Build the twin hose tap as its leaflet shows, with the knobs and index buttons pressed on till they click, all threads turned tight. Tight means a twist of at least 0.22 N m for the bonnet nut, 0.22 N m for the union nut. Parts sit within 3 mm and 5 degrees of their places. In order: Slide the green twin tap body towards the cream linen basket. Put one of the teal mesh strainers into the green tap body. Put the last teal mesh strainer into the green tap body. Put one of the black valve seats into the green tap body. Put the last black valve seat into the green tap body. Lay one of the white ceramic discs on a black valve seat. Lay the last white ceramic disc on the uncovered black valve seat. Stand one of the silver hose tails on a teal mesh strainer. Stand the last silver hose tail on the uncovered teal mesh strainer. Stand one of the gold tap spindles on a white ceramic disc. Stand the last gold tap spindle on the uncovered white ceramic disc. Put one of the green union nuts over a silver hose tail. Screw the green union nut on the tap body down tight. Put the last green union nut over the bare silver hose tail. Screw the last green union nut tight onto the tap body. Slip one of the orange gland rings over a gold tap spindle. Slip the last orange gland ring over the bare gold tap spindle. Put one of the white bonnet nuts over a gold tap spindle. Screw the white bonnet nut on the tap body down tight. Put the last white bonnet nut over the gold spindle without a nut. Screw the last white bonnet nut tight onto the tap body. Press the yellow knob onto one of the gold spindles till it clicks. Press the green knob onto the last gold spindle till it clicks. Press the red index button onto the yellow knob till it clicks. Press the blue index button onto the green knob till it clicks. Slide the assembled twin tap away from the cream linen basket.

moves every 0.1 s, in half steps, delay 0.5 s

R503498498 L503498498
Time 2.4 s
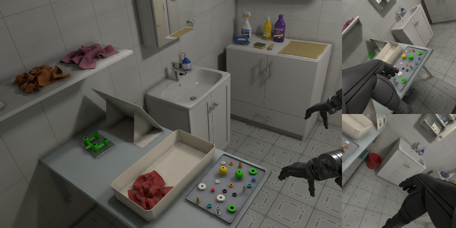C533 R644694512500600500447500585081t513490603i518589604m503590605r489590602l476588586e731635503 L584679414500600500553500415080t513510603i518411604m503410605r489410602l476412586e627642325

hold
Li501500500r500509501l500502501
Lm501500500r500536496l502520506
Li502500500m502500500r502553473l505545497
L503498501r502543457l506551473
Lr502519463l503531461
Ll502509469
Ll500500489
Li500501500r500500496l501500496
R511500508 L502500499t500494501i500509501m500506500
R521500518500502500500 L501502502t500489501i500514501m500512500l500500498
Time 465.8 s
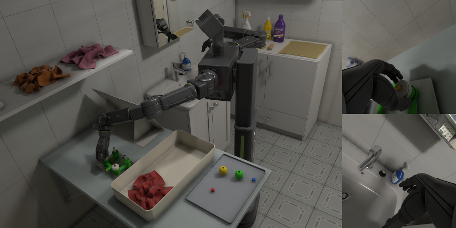C533 R550699765500600500433500575081t513490603i518589604m503590605r489590602l476588586e631664712 L384734533500600500528500596039t513487604i520435605m505436606r492466555l483467550e460666534

L502500500500596498500t501481496i499507498m500508497l500500498
L502498500502626500500t500485497m500507498r500500497
L504498500502638500500t500484496l501500498
L504498500502636500500t500482495i499508498m500508497r500500498l501500498
L504500500502630500500t500482495i499509498m500509497r500500498
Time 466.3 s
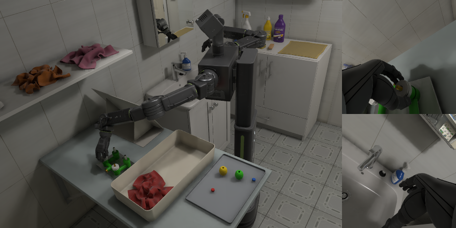C533 R550699765500600500433500575081t513490603i518589604m503590605r489590602l476588586e631664712 L384734533500600499539500592032t513485605i520440606m505440605r492466555l483467550e461666532

L502498500502622502500m500510497r500500498l500500498
L502498500502614502500t500484496r500500498l500500498
L500498498502610502500
L500496498502616502500m501511497r500499498l500499498
L500496500504620502500
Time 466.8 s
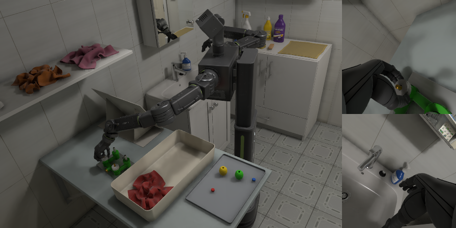C533 R550699765500600500433500575081t513490603i518589604m503590605r489590602l476588586e631664712 L384735533502600499596498527029t513482604i520439605m504440605r492467552l483467547e472665518

L502496502506594503500
L502498502506554503500
Lm500509497r499499499l500499499
hold
hold
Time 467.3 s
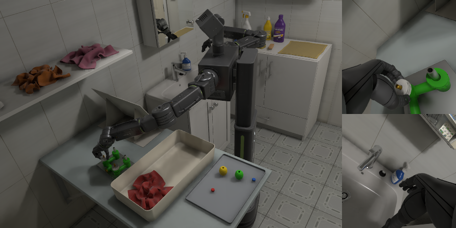C533 R550699766500600500433500575081t513490603i518589604m503590605r489590602l476588586e631664712 L384735533502600497584497447029t514482604i521439605m505440605r492466549l482467544e473669517

hold
L502496502500490500500t499490498i499505499m500505499
L502494502500474500500t500499500i500501500m500501500
L502494500500442500500t500501500i500499500m500499500
L502496500500414500500t501501500i500498500m500498500
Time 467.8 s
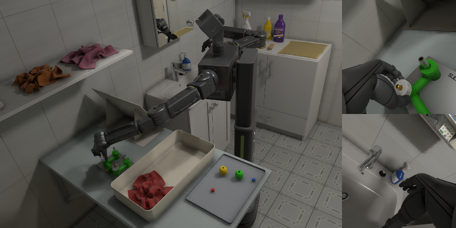C533 R550699765500600500433500575081t513490603i518589604m503590605r489590602l476588586e631664712 L384735533500600500563499422029t514482604i521440605m505440605r491465547l482465543e467673524

L504496500500396502500t501501500i500497500m500498500
L504496502502392504500t501502500i500497500m500498500
L502496504502392504500t500503500i500497500m500497500
L500496504502386504500m500497500e494486501
L498498500500376504500
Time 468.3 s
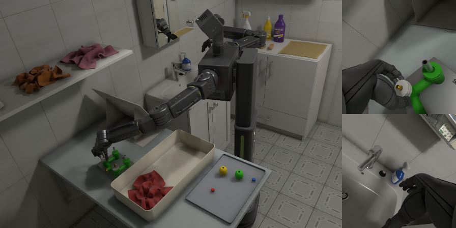C533 R550699765500600500433500575081t513490603i518589604m503590605r489590602l476588586e631664712 L384735533501600499577498437033t513485605i521439605m505439605r491465547l482465543e470671521

L496496498498366504500e455490539
L496496496498362504500r500500501l500500501
L498494498498360502500r500501503l500501502
L500496498496364502500t499500500i499499500l500501505e425500592
L504498500496398500500r500501505
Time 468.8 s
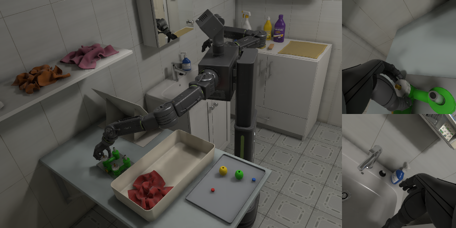C533 R550699765500600500433500575081t513490603i518589604m503590605r489590602l476588586e631664712 L384735534502600500599498511040t514487604i521435605m505434606r491465547l482465543e476667515

Lr500500504
Lr500500503
Lr500500502l500500501
Lr500500502l500500501
hold
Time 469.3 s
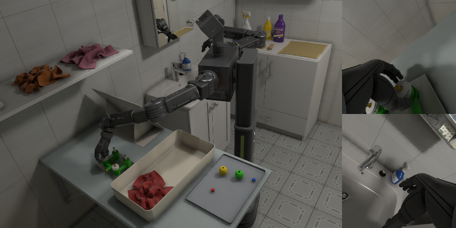C533 R550699765500600500433500575081t513490603i518589604m503590605r489590602l476588586e631665712 L384734533500600501547499588041t513488604i520434605m505434606r491466550l482466546e465666527

Ll501500501
hold
L500498500
Ll500501501
hold
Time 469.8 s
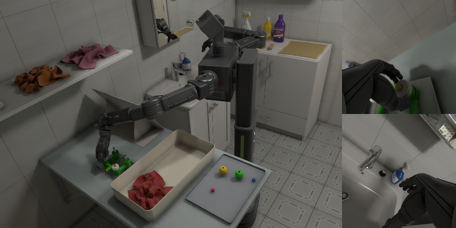C533 R550699765500600500433500575081t513490603i518589604m503590605r489590602l476588586e631665712 L384734533500600500532500595041t513488604i520434605m505434606r492466555l482466549e460666532

hold
L502500498500502500500t500495500i500505500m501506500
L502502496502506500500
L502502496502508500500t500495500i500505500m500506500
L502500496500510500500t500496500i500505500m500501499
L502500498500514500500t500501500i500505500
L502500498500524500500t500497499i500501499m500503499
L502500498500558500500t500488498i499504499m500507499r500500498l500499498
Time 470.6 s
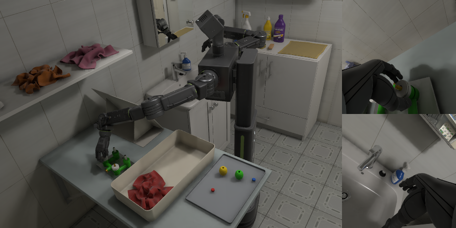C533 R550699765500600500433500575081t513490603i518589604m503590605r489590602l476588586e631665712 L384734533500600500533500594039t513487605i520435605m505435606r492466555l482467550e460666533

L502500500502596500500t500480495i499507498m500509497l501500498
L504498500502626500500t500479495i499509498m500510497r500500497l501500498
L504498498502636500500l501500498
L504500498502634502500i499509498m499510497r500500498e553500446
L504500498502624502500r500500498l500500498
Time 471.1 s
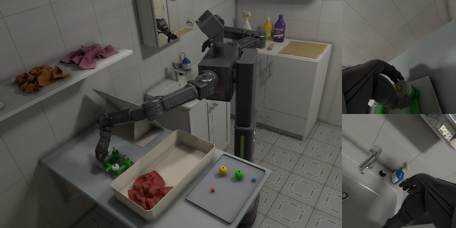C533 R550699766500600500433500575081t513490603i518589604m503590605r489590602l476588586e631665712 L384735533500600500541500591033t513485605i520440606m505439605r492466555l482467550e462666530

L504498498502616502500r500500498l500500498
L502498498502610502500
L500498496502608504500i499510498r500500498l500499498
L500498496502614502500
L500498496502624502500
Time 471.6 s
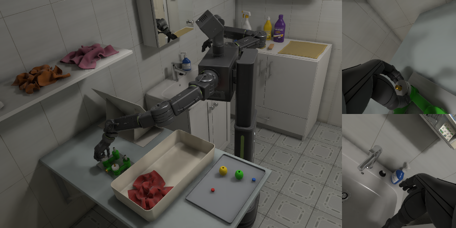C533 R550699765500600500433500575081t513490603i518589604m503590605r489590602l476588586e631665712 L384735533502600500595498532030t514482604i520440605m505440605r492466552l483467547e473666517

L500498500504600502500t498481495r500499498l500499499
L502498502506560505500
hold
Lt496481495r500499499
hold
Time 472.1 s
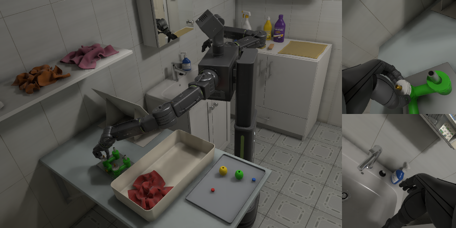C533 R550699766500600500433500575081t513490603i518589604m503590605r489590602l476588586e631665712 L384735533502600499588498452030t515482604i520440605m505440605r492466549l482466544e473669517

hold
L500498500500490498500t498488498i499506499m500506498
L498496500500474498500t500498500i500501500m500501500
L498498498500440498500t501500500i500499500m500499500
L500498496498406500500t501500500i500498500m500498500
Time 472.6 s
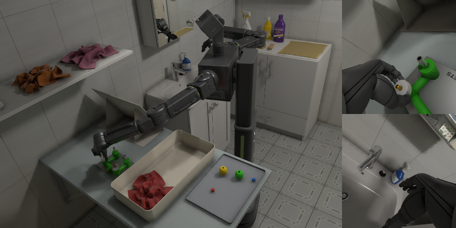C533 R550699765500600500433500575081t513490603i518589604m503590605r489590602l476588586e631665712 L384735533500600500559500419030t515482604i520440605m505440605r492465547l482465543e466674526

L502498498500388500500t501501500i500497500m500498500
L504496502502386504500t501502500i500498500m500497500
L503496506502388504500t500503500i500496500m500496500r500501502l500500501
L499496506502384504500t499502500i500497500r500501503
L498496502500376504500l500502504
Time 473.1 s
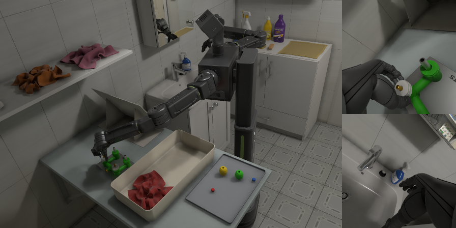C533 R550699765500600500433500575081t513490603i518589604m503590605r489590602l476588586e631665712 L384735533501600499570499428032t514485605i520440605m505439605r492465547l482465543e468672523

L496496498498368504500t498501500r500501505l500501503e457492537
L496496496498362504500
L498496496496360502500l500500501
L500496498496368500500r500500502l501501503e427502588
L504498500496408500500r500500502
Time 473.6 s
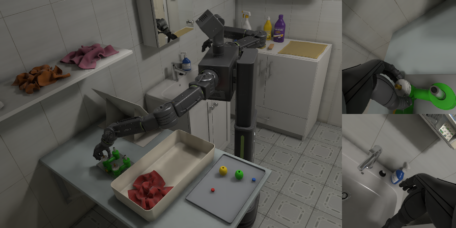C533 R550699765500600500433500575081t513490603i518589604m503590605r489590602l476588586e631665712 L384735533503600500600497501040t514487605i520434606m505435605r492466549l482465544e475667515

hold
hold
hold
hold
Lt500499500i500501500m501501500
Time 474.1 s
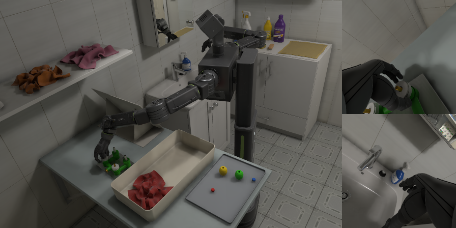C533 R550699765500600500433500575081t513490603i518589604m503590605r489590602l476588586e631665712 L383735533500600502556498583041t513488605i520434606m505434605r492467554l482467548e465667526

L502500500500502500500t500495500i500505500m501505500
L502500498500506500500m500505500
L502500498500508500500t500494500i500506500m500505500
L502498498500510500500t500498500i500506500m500501500
L502498498500514500500t500500499i500506500
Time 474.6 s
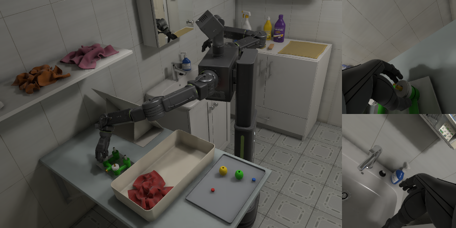C533 R550699765500600500433500575081t513490603i518589604m503590605r489590602l476588586e631665712 L384734533500600500538500593041t513488605i520434606m505434605r492467555l482467550e461667531

L502498498500524500500t500494499i499502499m500503499
L502500500500556500500t500485497i499505498m500507498r500499498l500499499
L502498500500594500500t500483496i499506498m500507498r500500497l500500498
L502498500502622500500t500483496i499507498m500507498e561496428
L504498498502632500500t500482496i499508499m499508498r500500498l501500498
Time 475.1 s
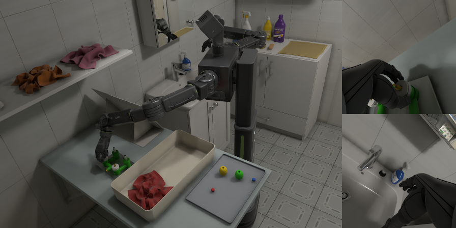C533 R550699765500600500433500575081t513490603i518589604m503590605r489590602l476588586e631665712 L384735533500600500541500591032t513484605i520440606m505438606r492467555l482467550e462667530

L504498498502630500500t500480495i499509498m499509497r500500498l501500498
L504498500502624500500i499510498m500510497r500500498
L502498498502616502500r500500498l500500498
L500498498502612502500r500500498l500500498
L500498496502612502500
